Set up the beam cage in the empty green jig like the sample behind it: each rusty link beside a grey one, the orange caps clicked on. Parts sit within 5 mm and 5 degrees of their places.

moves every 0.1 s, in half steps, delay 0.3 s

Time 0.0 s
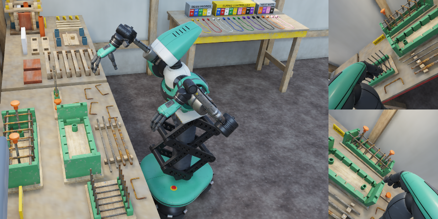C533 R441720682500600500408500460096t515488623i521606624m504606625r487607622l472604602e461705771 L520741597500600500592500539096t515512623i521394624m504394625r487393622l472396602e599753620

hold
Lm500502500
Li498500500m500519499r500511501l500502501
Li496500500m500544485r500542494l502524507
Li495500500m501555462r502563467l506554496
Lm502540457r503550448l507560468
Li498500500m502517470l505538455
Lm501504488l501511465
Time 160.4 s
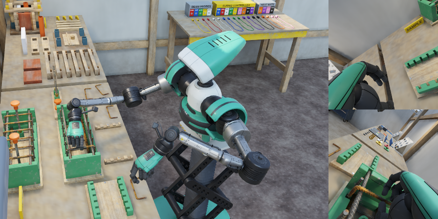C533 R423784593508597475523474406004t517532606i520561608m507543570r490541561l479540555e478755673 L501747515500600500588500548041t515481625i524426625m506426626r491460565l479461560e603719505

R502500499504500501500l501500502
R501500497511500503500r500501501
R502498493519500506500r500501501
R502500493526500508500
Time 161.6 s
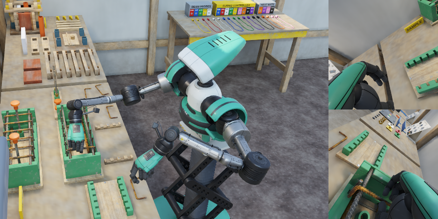C533 R423784592500600499524499403005t518533606i518561608m507544574r490540566l479539559e476750669 L501747515500600500588500548041t515481625i524426625m506426626r491460565l479461560e603719505

R494500515
hold
hold
hold
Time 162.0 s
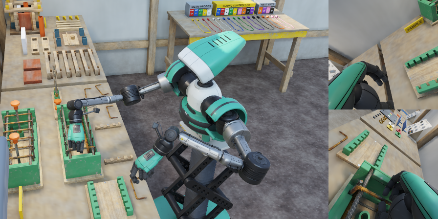C533 R423784593500600500524500403005t518533606i518561608m507544574r490540566l479539559e476750669 L501747515500600500588500548041t515481625i524426625m506426626r491460565l479461560e603719505

R502476499t500497501i500504500
R501454504
R503452522498506501500t500497500e494492532
R508466548498514501500
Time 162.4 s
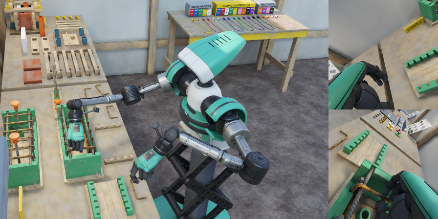C533 R423784593500600500524500403005t518533606i518561608m507544574r490540566l479539559e476750669 L501747515500600500588500548041t515481625i524426625m506426626r491460565l479461560e603719505

R510482579498524501500
R513490601498530501500
R515494613498534501500
R517494613498534501500
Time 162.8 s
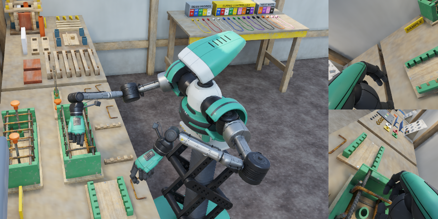C533 R423776598499600499519499402010t518529606i518565608m507544574r490540566l479539559e475749676 L501747515500600500588500548041t515481625i524426625m506426626r491460565l479461560e603719505

R516494611497534499500
R514494611497534499500
R514494611498534501500
R514496611498532501500
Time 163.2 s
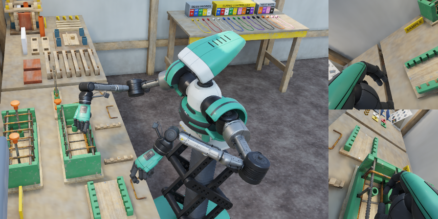C533 R426774620498600498495498400010t518529606i518565608m507544574r490540566l479539559e482755700 L501747515500600500588500548041t515481625i524426625m506426626r491460565l479461560e603719505

R514496611500532500500
R515496609500532500500e570428597
R514496592498528501500e567442575
R513498578498524501500e560496539
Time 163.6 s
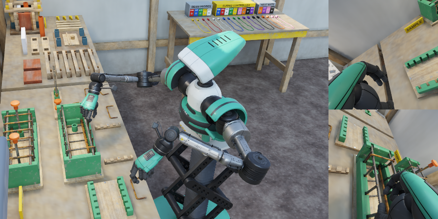C533 R429773644497600496471495404010t518529606i518565608m507544574r490540566l479539559e494752723 L501747515500600500588500548041t515481625i524426625m506426626r491460565l479461560e603719505

R511506578499524498500e559546514
R512518591499530498500e569564504
R513526603500534500500e578562501
R515542609500536500500e581558496
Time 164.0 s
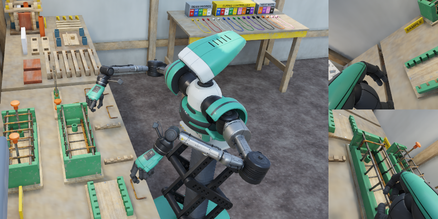C533 R431772663495600495452493413010t518529606i518565608m507544574r490540566l479539559e508743738 L501747515500600500588500548041t515481625i524426625m506426626r491460565l479461560e603719505

R517552606500536500500
R515560602499536498500
R513566597499534498500
R515570594500534500500
